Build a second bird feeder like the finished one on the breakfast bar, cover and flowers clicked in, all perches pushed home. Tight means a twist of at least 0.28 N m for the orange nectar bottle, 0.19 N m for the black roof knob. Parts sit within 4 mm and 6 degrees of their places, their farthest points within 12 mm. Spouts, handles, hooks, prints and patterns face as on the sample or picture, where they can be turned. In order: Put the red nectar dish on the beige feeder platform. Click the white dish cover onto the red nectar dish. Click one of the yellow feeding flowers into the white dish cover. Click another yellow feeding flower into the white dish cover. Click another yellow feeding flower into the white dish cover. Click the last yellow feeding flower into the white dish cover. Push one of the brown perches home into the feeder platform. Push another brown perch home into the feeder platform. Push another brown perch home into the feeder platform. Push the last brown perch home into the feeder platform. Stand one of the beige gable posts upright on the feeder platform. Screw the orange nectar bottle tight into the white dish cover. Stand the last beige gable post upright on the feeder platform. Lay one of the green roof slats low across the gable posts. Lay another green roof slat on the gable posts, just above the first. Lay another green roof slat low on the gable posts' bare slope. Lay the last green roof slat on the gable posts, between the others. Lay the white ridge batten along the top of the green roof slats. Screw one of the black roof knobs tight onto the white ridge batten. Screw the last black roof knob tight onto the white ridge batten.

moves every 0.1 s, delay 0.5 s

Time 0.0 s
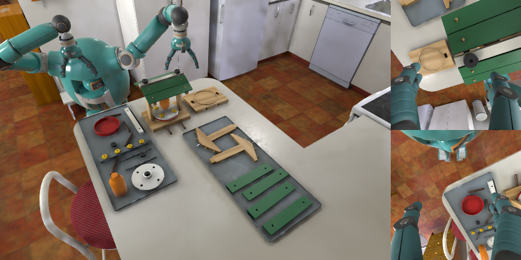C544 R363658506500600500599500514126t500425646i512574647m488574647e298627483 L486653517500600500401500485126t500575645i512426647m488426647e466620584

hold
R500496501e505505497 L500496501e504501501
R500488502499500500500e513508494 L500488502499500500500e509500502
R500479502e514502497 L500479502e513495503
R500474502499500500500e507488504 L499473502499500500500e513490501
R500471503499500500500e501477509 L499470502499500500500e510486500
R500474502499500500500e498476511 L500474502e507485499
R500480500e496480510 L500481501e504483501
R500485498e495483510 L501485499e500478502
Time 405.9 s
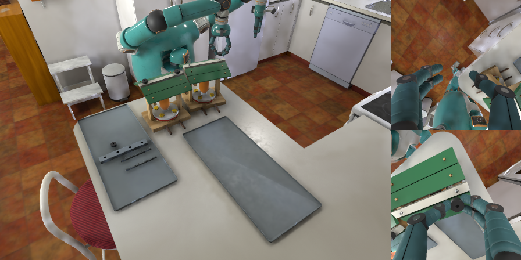C544 R533647539500600500600500499017t500484645i512516646m488519646e463603520 L587641586500600500471500404050t500534646i512467646m488467646e579612654

R500510506500492500500
R500508503500496500500
R500505501
R500504500
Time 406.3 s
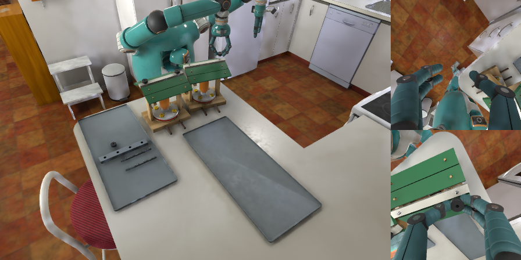C544 R534648540501600500600499504017t500484645i512516646m488519646e463604520 L587641586500600500471500404050t500534646i512467646m488467646e579612654

hold
hold
R500501500500502500500t500516493i500488496m500485494
R500501500500511500500t500521491i500485495m500482493
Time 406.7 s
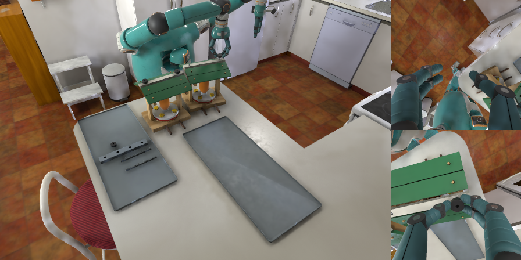C544 R534652542500600500599500515017t500484645i512516646m488519646e464606519 L587641586500600500471500404050t500534646i512467646m488467646e579612654

R500501500500522500500t500521490i500485494m500481492
R500501501500533500500i500485494
R501501501500542500500m500482493
R501501501500545500500
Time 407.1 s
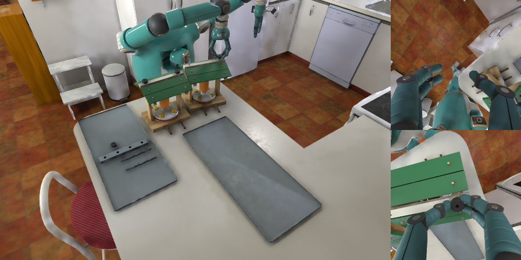C544 R534653542500600500599500515017t500484645i512516646m488519646e464606519 L587641587500600500471500404050t500534646i512467646m488467646e579612654

R501500501500546499500
R500500501500545499500
R500501500500545500500
R501501500500545500500
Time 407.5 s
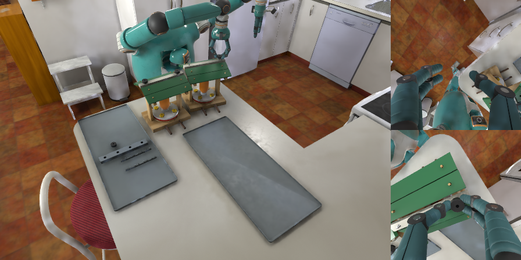C544 R534653542500600500599500486016t500484645i512516646m488518646e464605520 L587641586500600500471500404050t500534646i512467646m488467646e579612654

R502501501500545500500
R501502500500545500500
R501502500499546500500
R501501499499546500500
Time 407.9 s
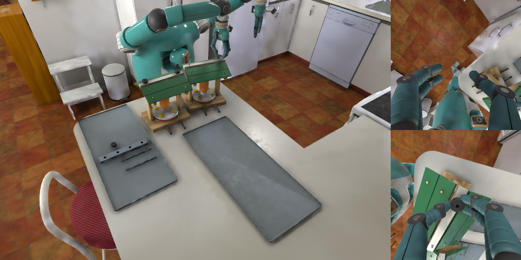C544 R534654543500600500569500427016t500484645i512516646m488518646e463602522 L587641586500600500471500404050t500534646i512467646m488467646e579612654

R501502499500545500500
R500502499500545499500
R500501499500546499500
R500501499500545500500
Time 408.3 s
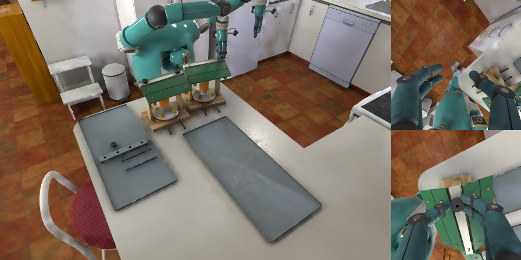C544 R534654543500600500509500400016t500484645i512516646m488518646e463599524 L587641586500600500471500404050t500534646i512467646m488467646e579612654

R501501499500545500500
R500501499500545500500
R500501499500546500500
R500502499499545500500
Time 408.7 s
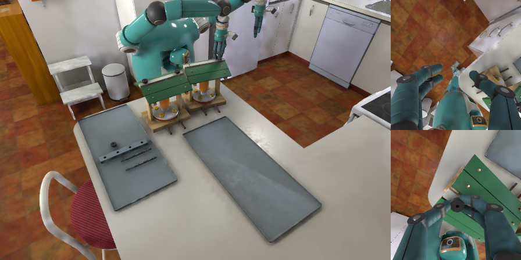C544 R535654543500600500445500417016t500484645i512516646m488518646e462596527 L587641587500600500471500404050t500534646i512467646m488467646e579612654

R500501499499545500500
R500501499500545500500
R499501499500545500500
R499502499499546500500
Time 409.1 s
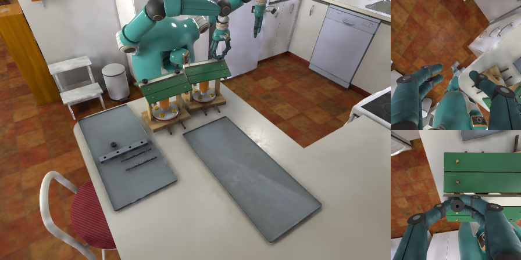C544 R535654542500600500405500469016t500484645i512516646m488518646e461593530 L587641586500600500471500404050t500534646i512467646m488467646e579612654

R499501499499546500500
R499501499500545500500
R499502499500545500500
R499501499499545500500
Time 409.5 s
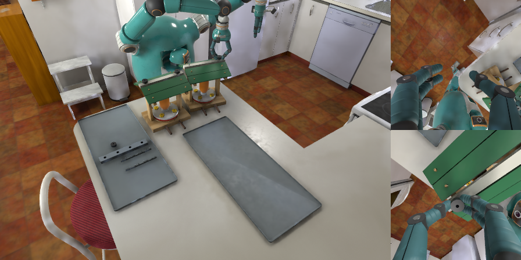C544 R535654542500600500406500535016t500484645i512516646m488518646e461590535 L587641587500600500471500404050t500534646i512467646m488467646e579612654

R499501499499545500500
R499502500499545500500
R499501500499546500500
R499501500499545500500
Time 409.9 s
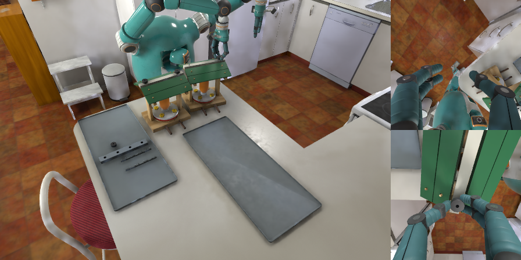C544 R534654542500600500448499586016t500484645i512516646m488518646e461587539 L587641587500600500471500404050t500534646i512467646m488467646e579612654

R499502500499545500500
R499502500500546499500
R499501500500545500500
R499501500499541500500
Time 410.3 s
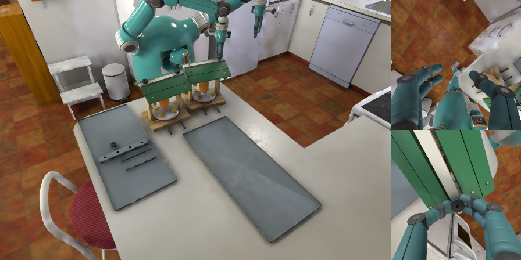C544 R534654542500600500513500599016t500484645i512516646m488518646e461584545 L587641587500600500471500404050t500534646i512467646m488467646e579612654

R500501500499534500500
R500501500500523500500
hold
hold
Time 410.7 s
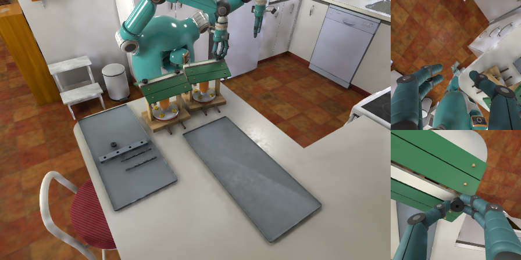C544 R534654542500600500572500569016t500484645i512516646m488518646e461583552 L587641587500600500471500404050t500534646i512467646m488467646e579612654

hold
Rt500511496i500493498m500490497
R500500500t500501500i500499500m500499500e499501495
R500499500500491501500t500499500i500501500m500501500e498502485
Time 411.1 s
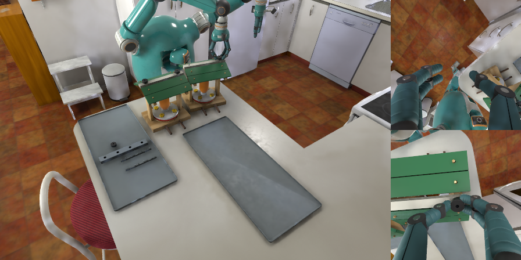C544 R534654542500600500596500526016t500484645i512516646m488518646e462582557 L587641587500600500471500404050t500534646i512467646m488467646e579612654

R500499500500481501500t500498500i500503500m500503500e496503475
R500499500500465500500t500497500i500504500m500504500e495506462
R500499499501450500500t500492500i500508500m500507500e496510460
R501499498501444500500t500491500m500505500
R502500499500444500500t500493500m500503500
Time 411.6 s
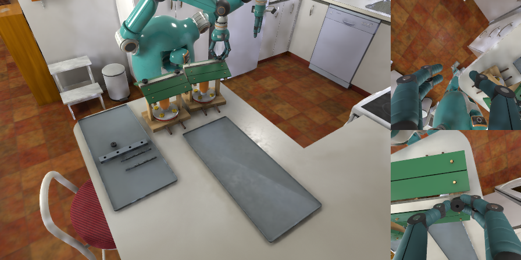C544 R534654542500600500597500525018t500483645i512516646m488519646e462582557 L587641587500600500471500404050t500534646i512467646m488467646e579612654

R502499500500444500500t500497500
R502500500500444500500
R501501500501443501500
R501500501501444501500
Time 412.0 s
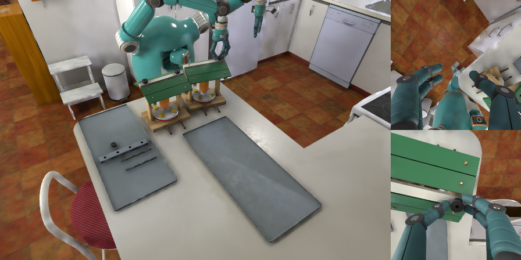C544 R534654542500600500574500567026t500479645i512521647m488523646e460585543 L587641587500600500471500404050t500534646i512467646m488467646e579612654

R501500501500444500500
R501500501500444500500
R501500501500443500500
R501500501500443500500e504510491
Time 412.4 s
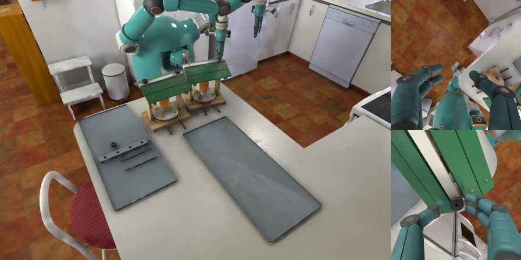C544 R534654541500600500501500600037t500472646i512526647m488526646e460589534 L587641587500600500471500404050t500534646i512467646m488467646e579612654

R500500501500443501500
R500501502501444501500
R500500502501443500500e502506495
R500500501500443500500
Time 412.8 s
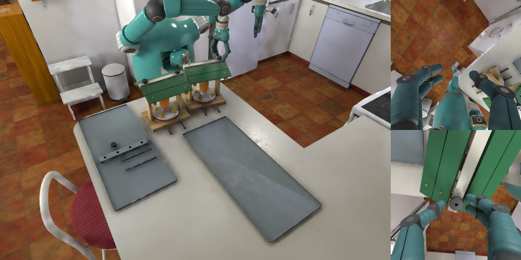C544 R535654542500600500427500568037t500472646i512526647m488526646e462595528 L587641587500600500471500404050t500534646i512467646m488467646e579613654

R500499501500443500500
R500501501500444501500
R499500500500443500500
R499500500501444500500e501509493
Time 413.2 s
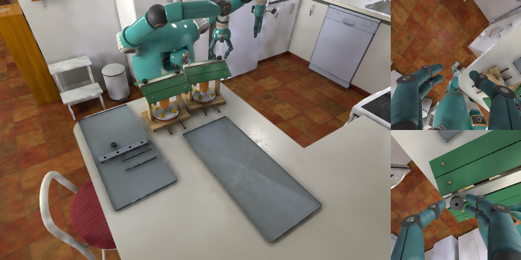C544 R535654542500600500400500491037t500472646i512526647m488526646e463600524 L587641586500600500471500404050t500534646i512467646m488467646e580613654

R499500500501444500500
R499500501500444500500
R499501500500444500500
R499500500500443501500
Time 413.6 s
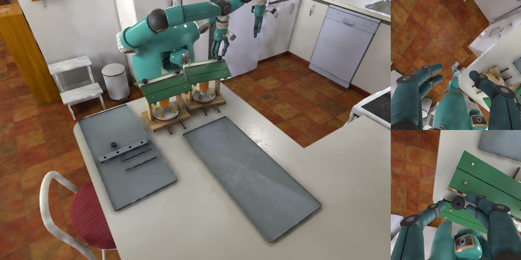C544 R535654542500600500440500420037t500472646i512526647m488526646e464603521 L587641587500600500471500404050t500534646i512467646m488467646e579613654

R499500500500443501500
R499500500500444500500e502507497
R500501499500450500500
R500501499500458500500
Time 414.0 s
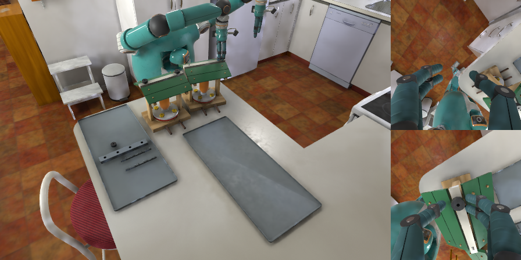C544 R534654543500600500519500402037t500472646i512526647m488526646e465608518 L587641587500600500471500404050t500534646i512467646m488467646e579613654

R500502499500470500500
R500501500500481500500
R500501500500491500500
hold
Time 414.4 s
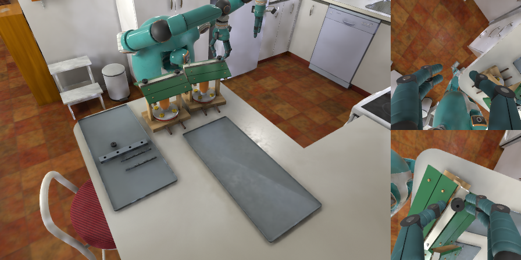C544 R534654542500600500585500448037t500472646i512526647m488526646e466612516 L587641586500600500471500404050t500534646i512467646m488467646e579613654

hold
R500499498t500504500i500496500m500496500
R499498497t500512500i500488500m500488500
R499499497t500512500
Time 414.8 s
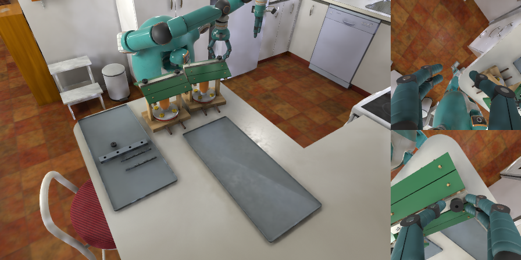C544 R534654542500600500600500493037t500472646i512526647m488526646e467614516 L587641586500600500471500404050t500534646i512467646m488467646e579612654

Rt500504499i500497499m500497499
Rt500510495i500492496m500493497
Rt500517492i500486494m500489495
Rt500518492i500485494m500487495
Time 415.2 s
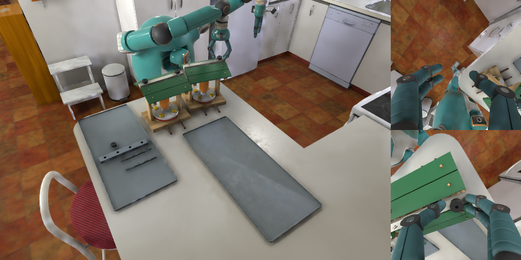C544 R534654542500600500600500495036t500473646i512525647m488525646e467614515 L587641586500600500471500404050t500534646i512467646m488467646e579612654

Ri500485495
Rt500517493i500485495m500488496
hold
R500500500500506500500
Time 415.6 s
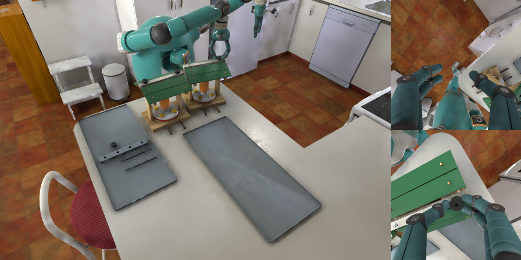C544 R534654541500600500600500495020t500481645i512519646m488517646e466614515 L587641587500600500471500404050t500534646i512467646m488467646e579612654

R500501500500517500500
R500502501500528500500
R501503501500537500500
R501504501500542500500t500518492i500484494m500487495
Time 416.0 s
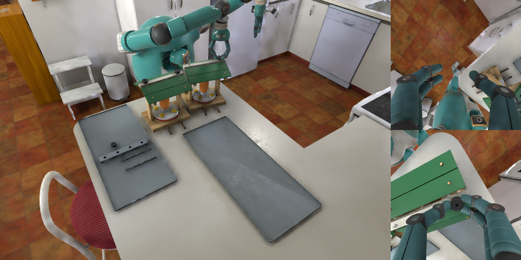C544 R534654541500600500600500495017t500483644i512517646m488516645e466615515 L587641586500600500471500404050t500534646i512467646m488467646e579612654

R501504501500545500500t500521490i500482493m500485494
R501503501500545500500t500523489i500480492m500483493
R501503501500545500500t500524488
R501503500500544500500
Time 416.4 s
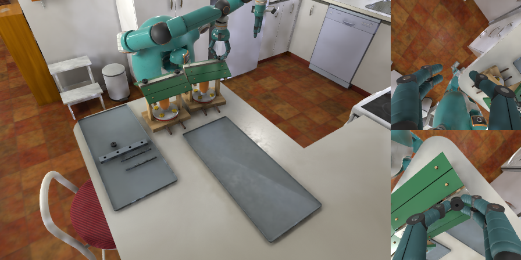C544 R534654541500600500596500472017t500483644i512517646m488516645e466614515 L587641587500600500471500404050t500534646i512467646m488467646e579612654

R501503500500544500500m500483493
R501503500500545500500
R501503500501545500500
R501503500500544500500
